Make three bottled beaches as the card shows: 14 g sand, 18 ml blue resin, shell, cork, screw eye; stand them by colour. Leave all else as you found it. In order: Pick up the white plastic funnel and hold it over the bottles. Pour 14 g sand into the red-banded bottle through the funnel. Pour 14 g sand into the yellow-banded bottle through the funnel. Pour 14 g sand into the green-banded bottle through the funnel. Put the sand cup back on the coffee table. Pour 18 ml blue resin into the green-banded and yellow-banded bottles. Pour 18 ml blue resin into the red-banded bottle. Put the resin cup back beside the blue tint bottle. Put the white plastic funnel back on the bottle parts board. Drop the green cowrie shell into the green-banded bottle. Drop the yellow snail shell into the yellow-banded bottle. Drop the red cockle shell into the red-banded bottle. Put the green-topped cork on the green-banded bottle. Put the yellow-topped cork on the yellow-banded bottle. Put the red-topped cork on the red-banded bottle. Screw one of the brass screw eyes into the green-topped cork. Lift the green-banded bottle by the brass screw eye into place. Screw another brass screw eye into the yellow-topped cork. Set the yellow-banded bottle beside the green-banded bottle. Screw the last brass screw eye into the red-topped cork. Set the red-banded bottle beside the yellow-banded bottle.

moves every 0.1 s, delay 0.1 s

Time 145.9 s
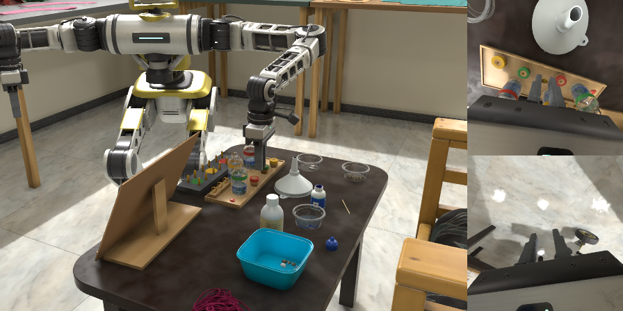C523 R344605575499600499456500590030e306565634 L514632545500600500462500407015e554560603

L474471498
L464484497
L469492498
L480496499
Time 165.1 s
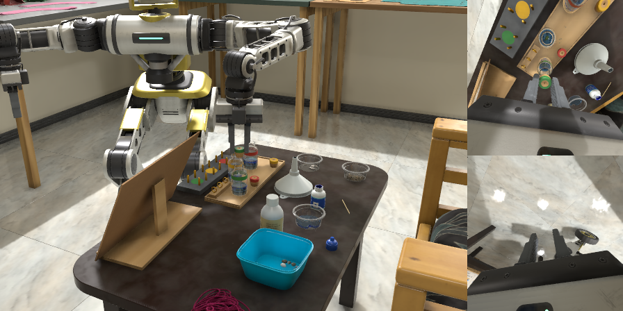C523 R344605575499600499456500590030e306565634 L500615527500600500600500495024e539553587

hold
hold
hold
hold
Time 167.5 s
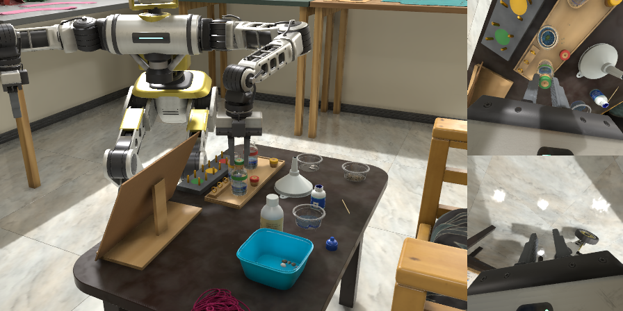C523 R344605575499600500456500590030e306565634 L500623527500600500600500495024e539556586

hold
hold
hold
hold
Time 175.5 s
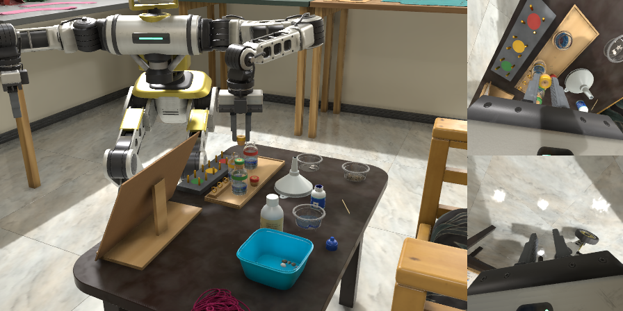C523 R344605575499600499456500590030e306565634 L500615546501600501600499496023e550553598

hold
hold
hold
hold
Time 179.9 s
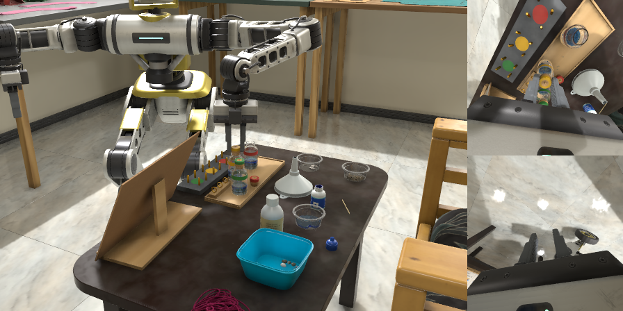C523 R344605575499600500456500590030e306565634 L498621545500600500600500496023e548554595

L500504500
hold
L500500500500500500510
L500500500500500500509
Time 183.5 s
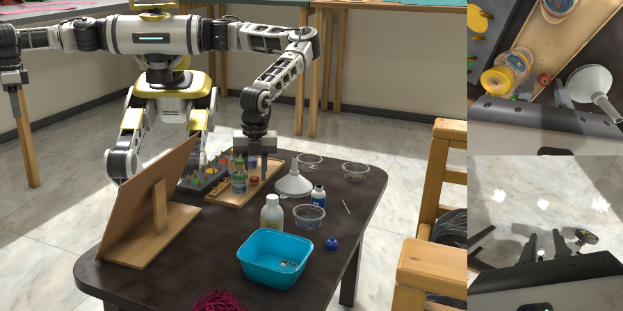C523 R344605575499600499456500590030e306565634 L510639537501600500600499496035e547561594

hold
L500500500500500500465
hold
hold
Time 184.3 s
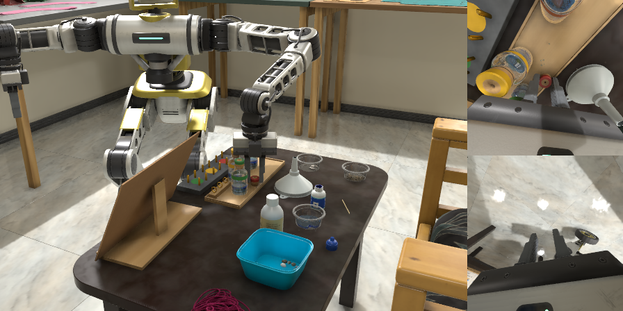C523 R344605575499600500456500590030e306565634 L510640537501600500600499496023e547561594

hold
hold
L500490501
L500478501
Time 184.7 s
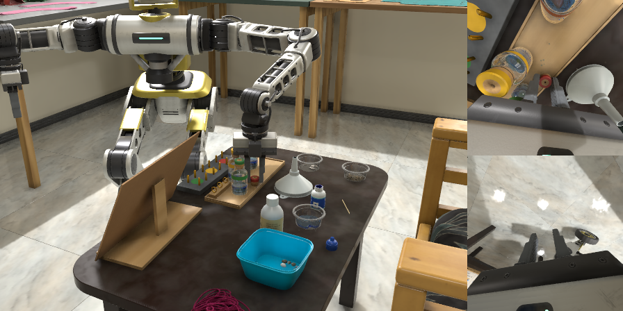C523 R344605575499600499456500590030e306565634 L510640537501600500600499496023e547561594

L500463500
L499453503500500501500e505483508
L498456519e511485517
L498468538e516492526
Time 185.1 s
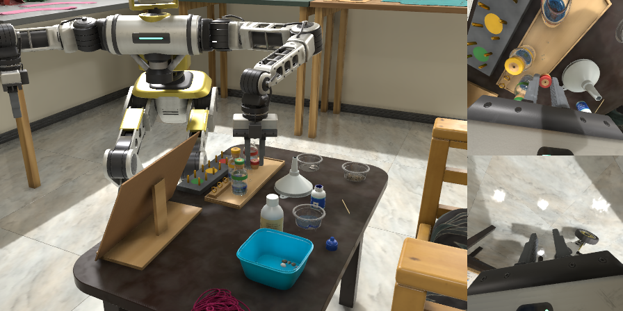C523 R344605575499600500456500590030e306565634 L510625538500600499600500496023e549556597

L498482550e520498535
L497491554
L497496545
L498498530
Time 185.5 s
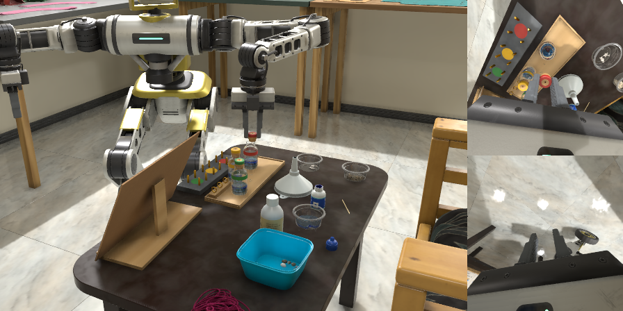C523 R344605575499600500456500590030e306565634 L509615558500600499600500496023e558555611

L499500515
hold
hold
hold
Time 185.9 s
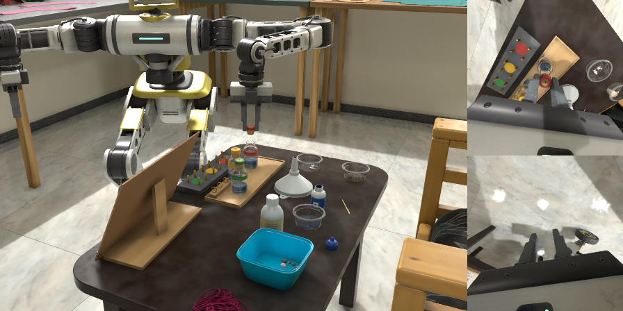C523 R344605575499600499456500590030e306565634 L508615566500600499600500496023e560557617

hold
hold
hold
hold
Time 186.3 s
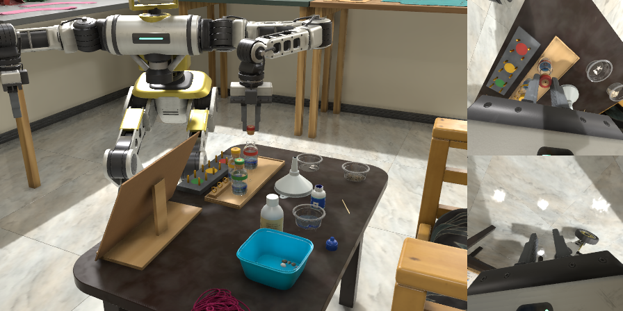C523 R344605575499600499456500590030e306565634 L508615566500600500600500496023e560557617

hold
hold
hold
L500503500
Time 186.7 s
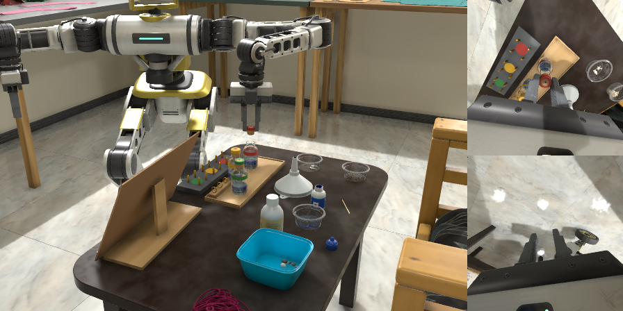C523 R344605575499600499456500590030e306565634 L508615566500600500600500496023e560557617

L501508500501500499500
L501512500
L500514500
L500513500
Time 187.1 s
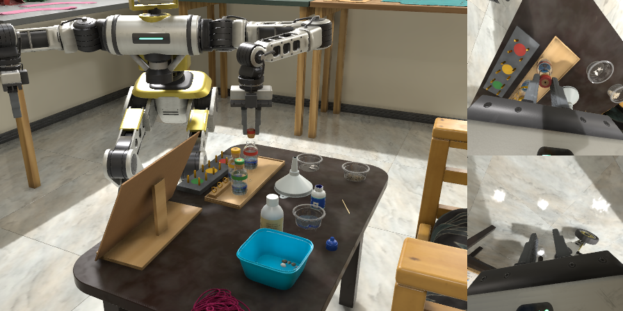C523 R344605575499600500456500590030e306565634 L509618566500600501600500496023e560557616

L500511500
L500509500
L500508500
L500508500
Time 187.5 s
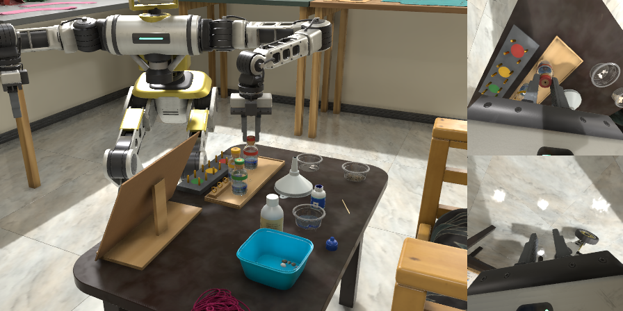C523 R344605575499600499456500590030e306565634 L508623566500600500600500496023e559558615

L501508501
L501508501
hold
hold
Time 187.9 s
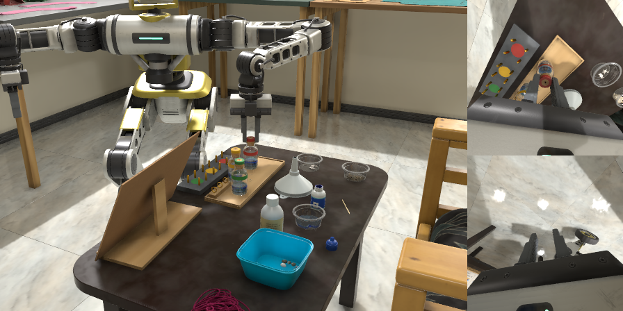C523 R344605575499600499456500590030e306565634 L508623565500600500600500496023e559558615

hold
L501507501
L501505501
L501501501
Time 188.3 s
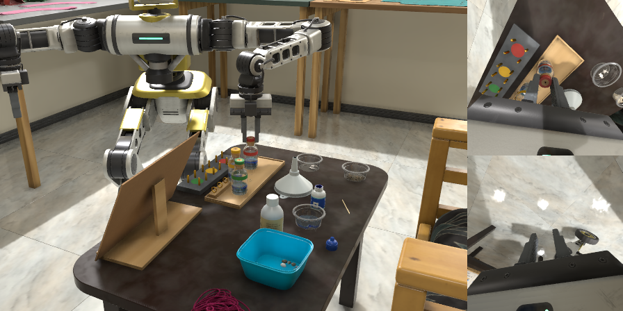C523 R344605575499600499456500590030e306565634 L508623565500600500600500496023e559558615

L501497501
L500495501
L500495500
L500497500
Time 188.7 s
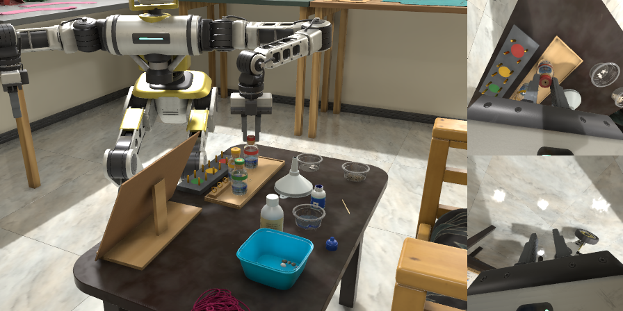C523 R344605575499600500456500590030e306565634 L509622566500600501600500496023e560558615

hold
hold
hold
hold
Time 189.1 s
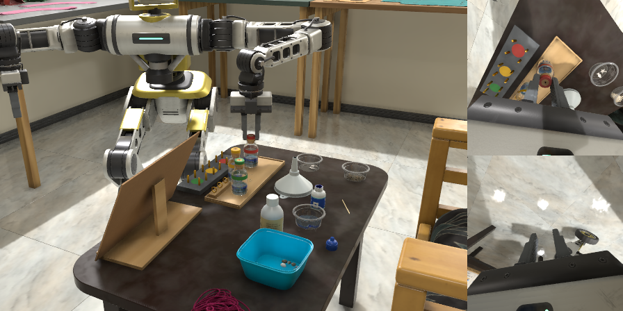C523 R344605575499600499456500590030e306565634 L509621566500600501600500496023e560558616

hold
hold
hold
hold
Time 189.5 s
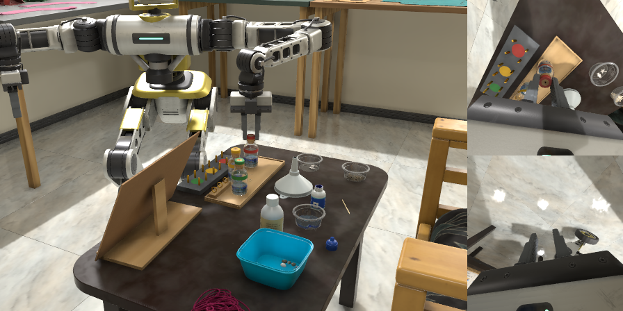C523 R344605575499600499456500590030e306565634 L509621566500600501600500496023e560558616

hold
hold
L500501500
L500503500
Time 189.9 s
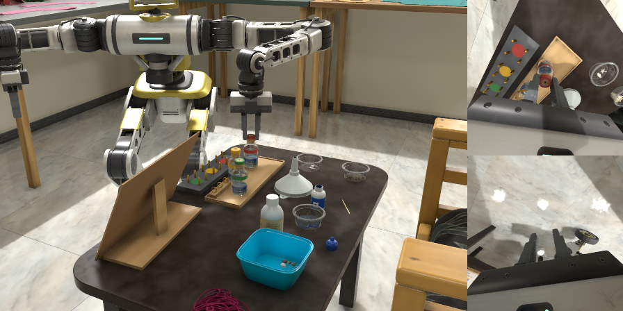C523 R344605575499600500456500590030e306565634 L509621566500600501600500496023e560558616

L500504500
L500504500
hold
L500500500500500500510
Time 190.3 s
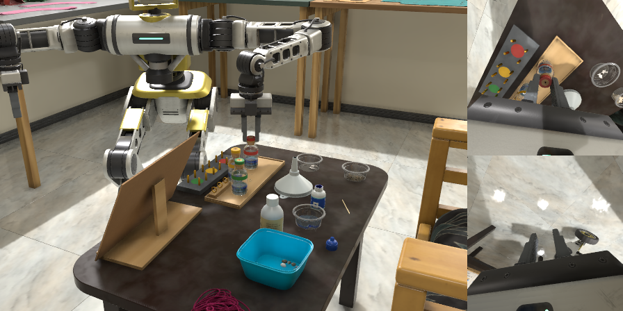C523 R344605575499600500456500590030e306565634 L509623566501600501600499496023e560558615

hold
hold
hold
L500499500
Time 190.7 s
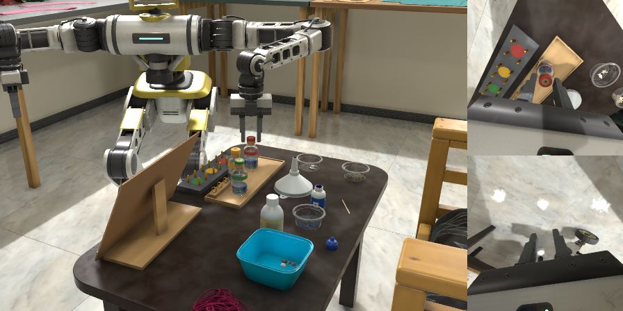C523 R344605575499600500456500590030e306565634 L509623566501600501600499496033e560558615

L500494500
L499488498500498500500
L494486488500488500500
L487487477500476500500
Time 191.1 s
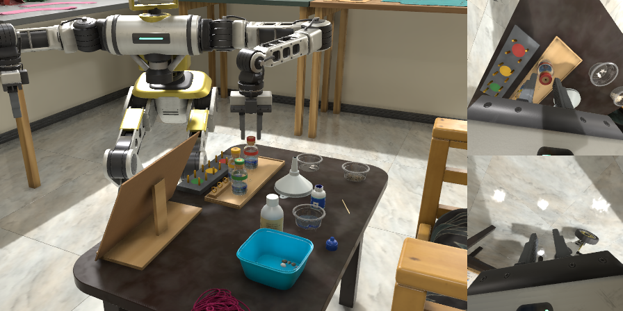C523 R344605575499600499456500590030e306565634 L508620565501600501600499497033e559558615

L483492471500469500500e485487470
L482498468500466500482
L481500466499464500500
L481501467499464500500
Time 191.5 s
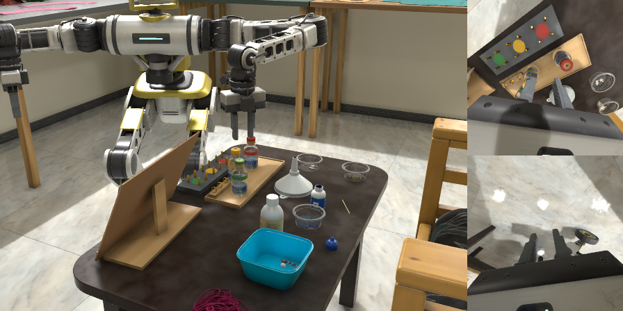C523 R344605575499600499456500590030e306565634 L502616553500600501592499539031e553553603

L482501467500466500500
L483501469500468500500
L487500477499475500500
L492500486499484500500
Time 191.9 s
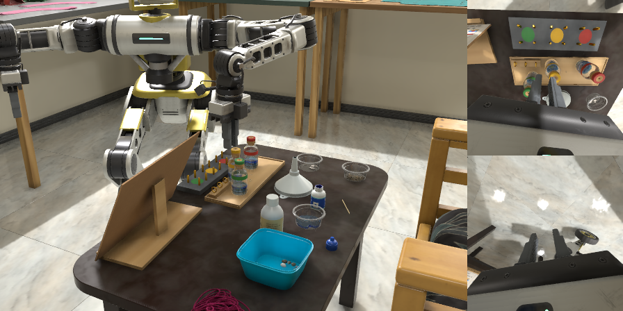C523 R344605575499600499456500590030e306565634 L493617539501600501559499580015e543552590

L496500493499493500500
hold
L500500500
L500500500500500500500
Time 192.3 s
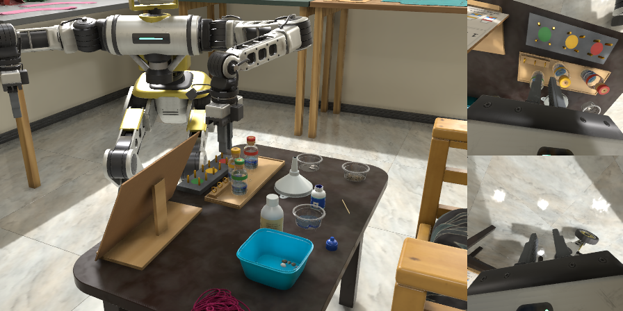C523 R344605575499600499456500590030e306565634 L491617535500600500547499588015e540552587

hold
hold
hold
hold
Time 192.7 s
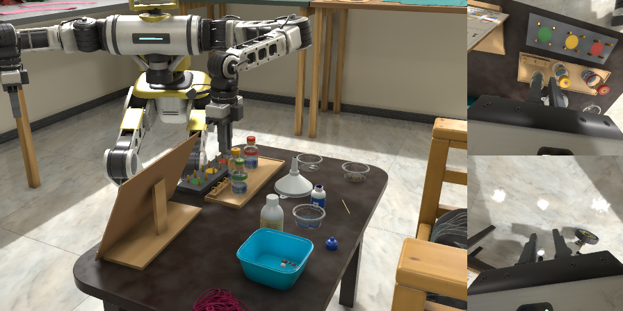C523 R344605575499600499456500590030e306565634 L491617535500600500547499588015e540552587

hold
hold
hold
hold
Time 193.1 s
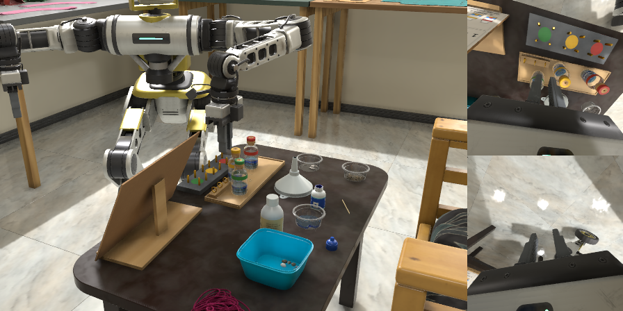C523 R344605575499600500456500590030e306565634 L491617535501600500547499588015e540552587

hold
L500501500
L500505500
L499511501500501501500e500500500
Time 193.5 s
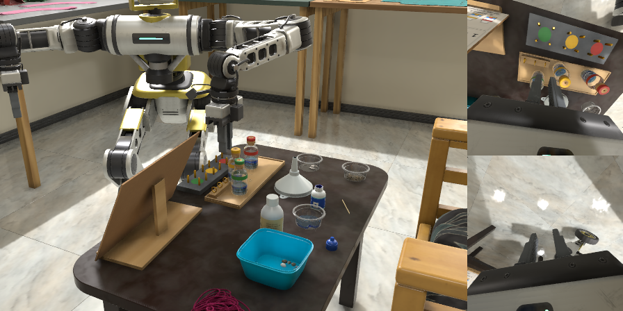C523 R344605575499600499456500590030e306565634 L491617535500600500547499588015e540552587

L499521501500502501500
L499529500
L499534500
L499533500
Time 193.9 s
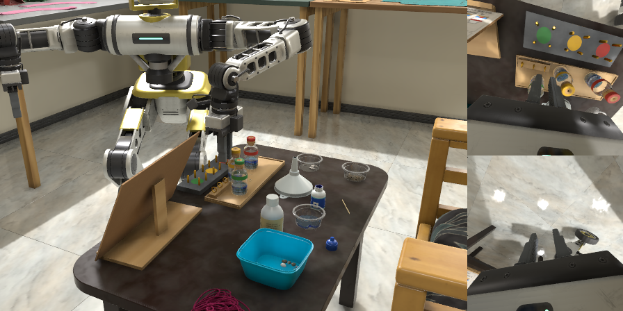C523 R344605575499600499456500590030e306565634 L491626535500600501549500587015e539555586

L500527500
L500519500
L500511500
L500506500
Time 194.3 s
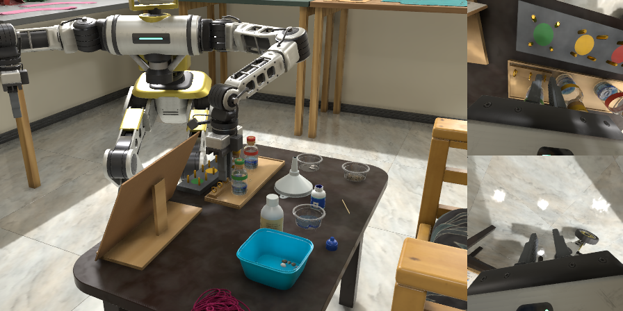C523 R344605575499600499456500590030e306565634 L490638535500600501549500587015e538560585

hold
hold
L500500500500501500485
hold
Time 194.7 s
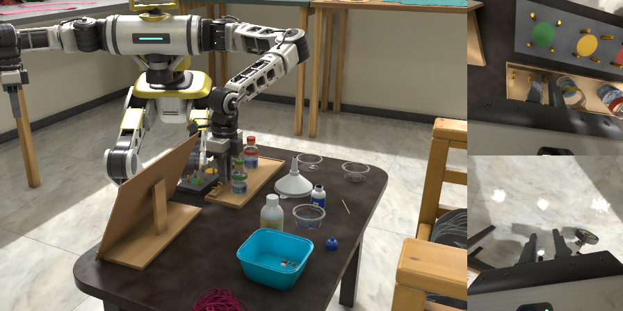C523 R344605575499600499456500590030e306565634 L490639535500600500549500587015e538561585

hold
hold
hold
hold
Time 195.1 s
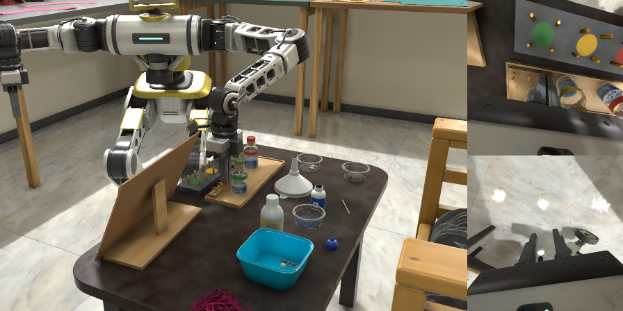C523 R344605575499600500456500590030e306565634 L490639535500600500549500587002e538561585

hold
hold
hold
hold
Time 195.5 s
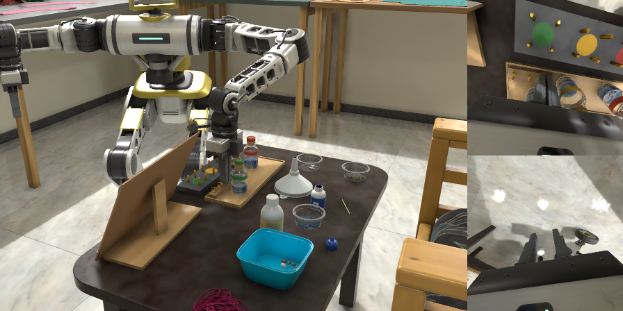C523 R344605575499600499456500590030e306565634 L490639535500600500549500587002e538561585

L500496500
L500490500499499500500
L500481500
L500472500e503487503
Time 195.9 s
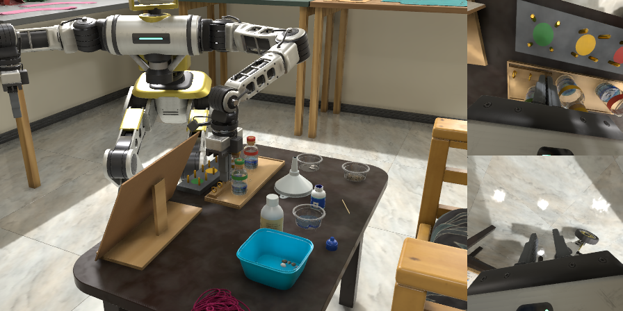C523 R344605575499600500456500590030e306565634 L490637535500600500549500587002e538560585

L500461500e502482503
L501454499500495500500e502481504
L508462493500478500500e501486503
L514474487501462500500e499489501
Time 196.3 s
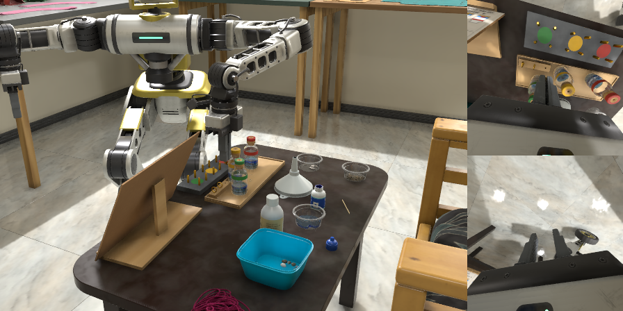C523 R344605575499600500456500590030e306565634 L491621535500600499546501589002e540553587

L517485485501454500500
L517491485500453500500
L513495487500463500500
L509497492500476500500
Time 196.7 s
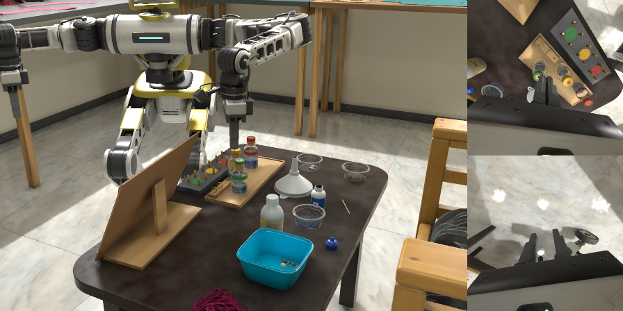C523 R344605575499600499456500590030e306565634 L497612529500600500483500598002e540550587

L504499496499488499500
hold
L500500500500500500500
hold
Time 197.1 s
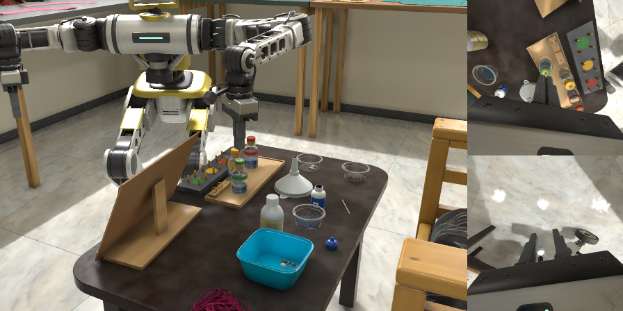C523 R344605575499600500456500590030e306565634 L500612527500600499461501592002e539550587

hold
hold
hold
hold
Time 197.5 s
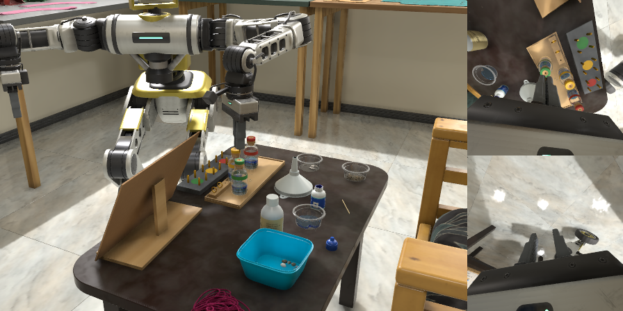C523 R344605575499600500456500590030e306565634 L500612527500600499461500592002e539550587

hold
hold
hold
hold
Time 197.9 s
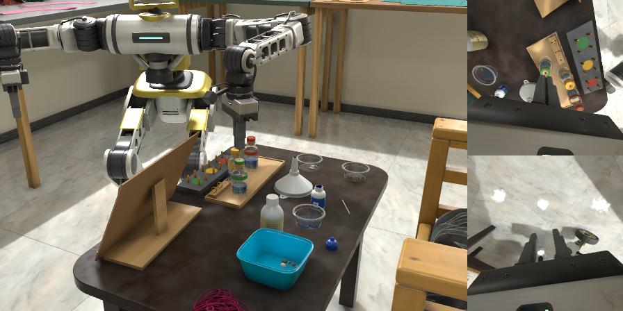C523 R344605575499600500456500590030e306565634 L500612527500600500461500592002e539550587

hold
hold
hold
hold
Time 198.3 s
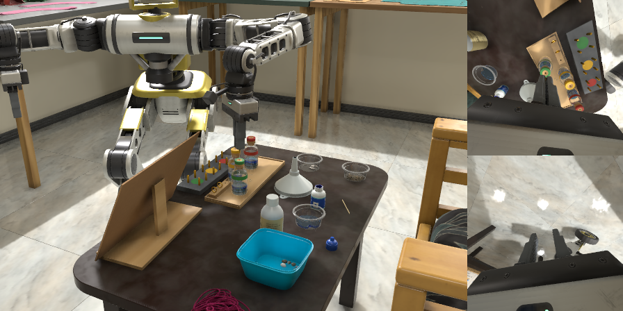C523 R344605575499600499456500590030e306565634 L500612527500600500461500592002e539550587

L500502500500495500500
L500505500500488500500
L500509500501483500500e498501498
L499511500501482501500e498501498
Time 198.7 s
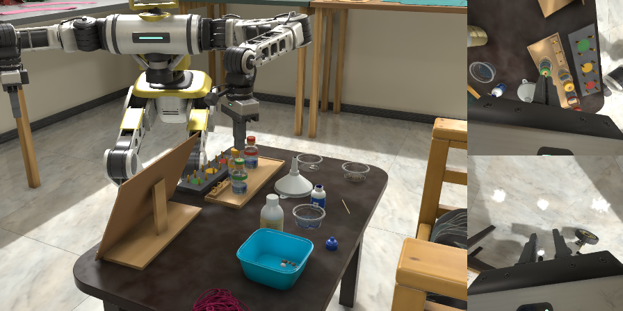C523 R344605575499600499456500590030e306565634 L500613527500600500453500588002e539550587

L499511500500489500500e499501499
L500509500500496500500
L500506500
L500504500500504500500
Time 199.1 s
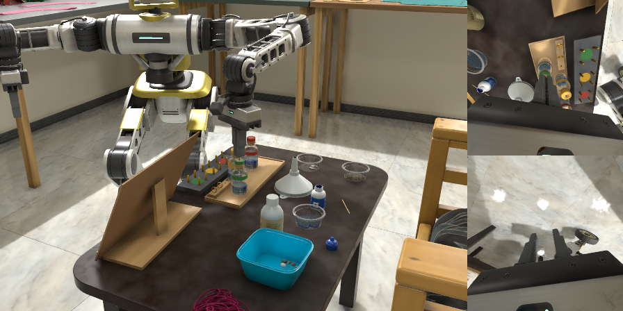C523 R344605575499600499456500590030e306565634 L500617527500600500438499579002e539551586

L500503500500525500500
L500504500500548500500
L501504500500558500500e501502501
L501504500500559500500e501502501
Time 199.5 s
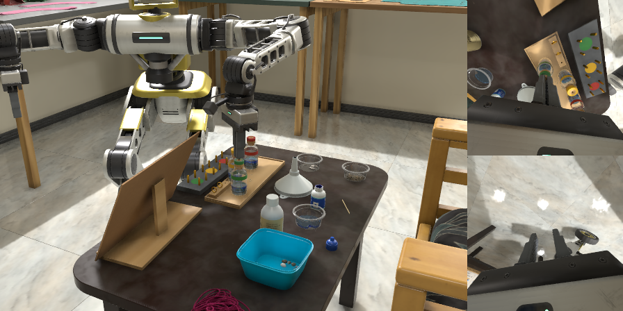C523 R344605575499600499456500590030e306565634 L500618527500600500471500596002e539552586

L500504501500559500500e501502501
L500504501500560500500
L501504500500560500500
L501504500500560500500
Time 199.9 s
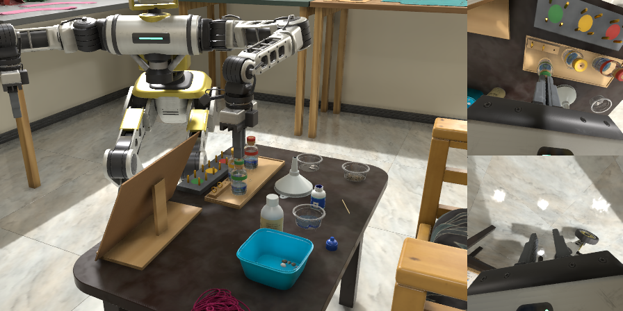C523 R344605575499600499456500590030e306565634 L499618527500600500556500583002e539553586

L501504500500559500500e500503499
L501504501500559500500
L501504501500560500500
L501504500500560500500e499500499
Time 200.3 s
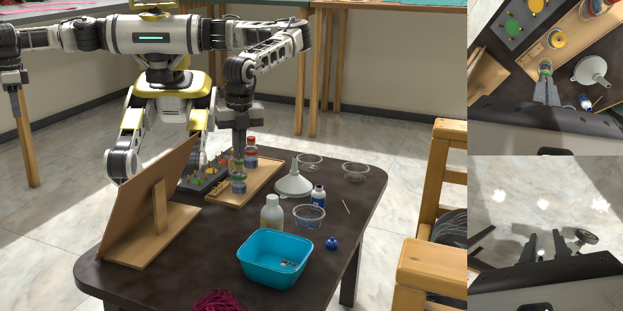C523 R344605575499600499456500590030e306565634 L500618527499600500600501508002e539554586

L500504500501559500500
L500504500500559499500
L501504501500560500500
L501504501500560500500e500503499
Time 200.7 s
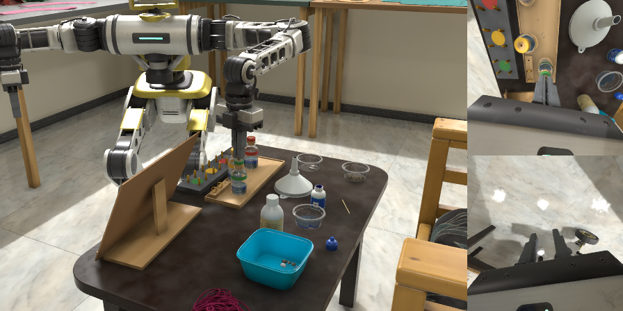C523 R344605575499600499456500590030e306565634 L499618527500600500568500427002e539555586

L501504500500560500500
L500504500500560500500
L500504500500559500500e499501499
L501504501500559500500e500500500
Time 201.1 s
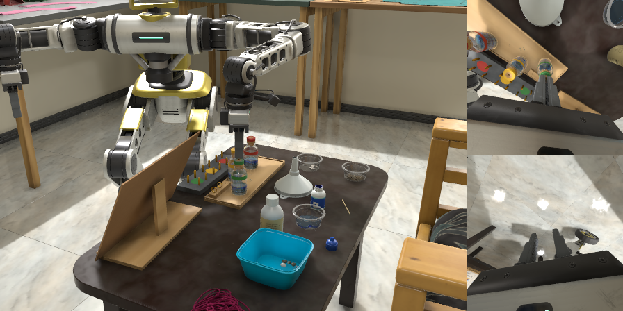C523 R344605575499600499456500590030e306565634 L500618527499600500484500401002e539556586

L501504501500560500500e501502501
L500504500499560500500e501501501
L500504500500560500500
L501504501500560500500
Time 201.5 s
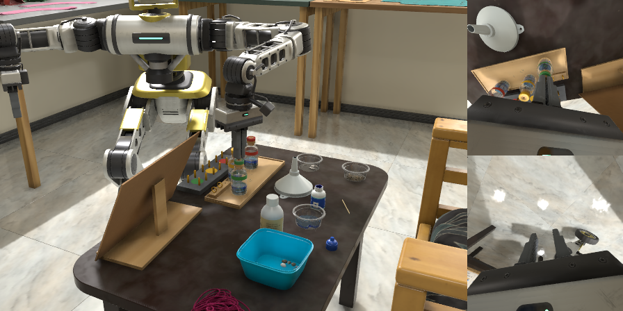C523 R344605575499600499456500590030e306565634 L499618527500600500413500451002e539556586

L501504501500559500500
L501503500500555500500e500501500
L500502500500535500500
L500500500
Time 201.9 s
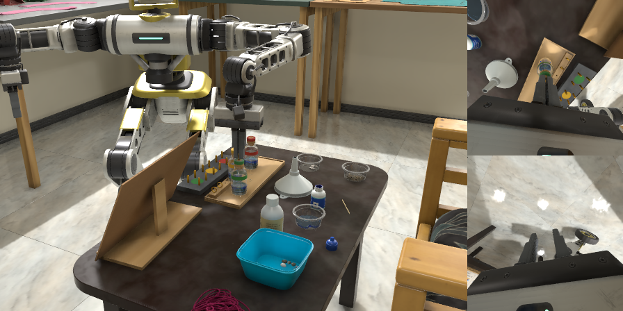C523 R344605575499600499456500590030e306565634 L500618527500600500406500535002e539557586

hold
L501499500500501500500
hold
L500500500
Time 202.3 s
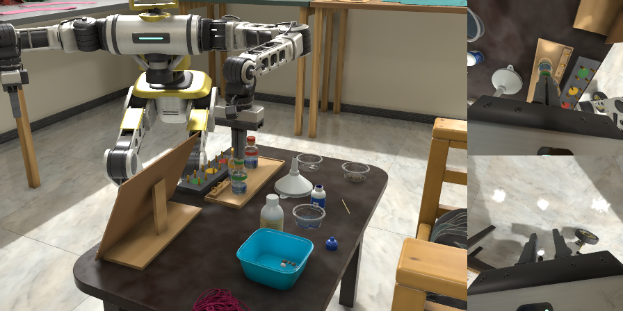C523 R344605575499600500456500590030e306565634 L500618527500600501411500545002e540557586

hold
L500500500500500500521
hold
hold
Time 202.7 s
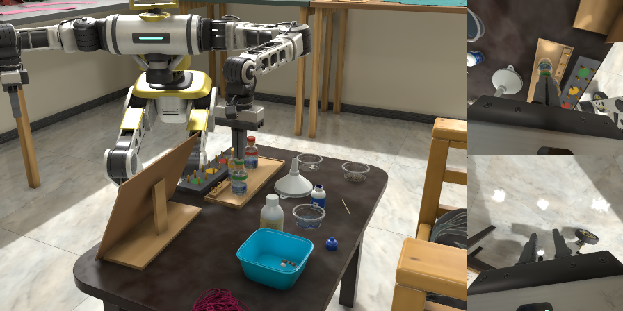C523 R344605575499600499456500590030e306565634 L500618527500600500411500545004e540557586

hold
L500500500500497500500
L500500500500477500500
L500500500500455500500
